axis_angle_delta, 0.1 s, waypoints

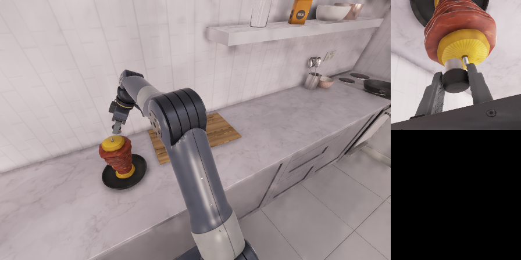R 638 164 278, 16 46 -87, -94 33 0, 32. Base. Camera 17 117 701, 69 -36 -63, -46 -89 0

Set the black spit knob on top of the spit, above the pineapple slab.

position: 0.0 -0.1 0.0; rotation: -0.01 0.04 -1.00 0.6; gripper: 2.2
base: 0.0 2.4 0.0
